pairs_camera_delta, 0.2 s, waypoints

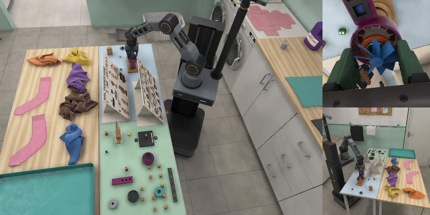R -225 -413 1700, -7 56 83, 100 5 6, 57. Base. Camera 1347, 7 -56 -83

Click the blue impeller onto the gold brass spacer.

position x=+0 y=+0 z=+0 rotation rx=+0.0 ry=-0.3 rz=-0.3 grip=+15 | base forward=+0 left=+0 turn_left=+0.0
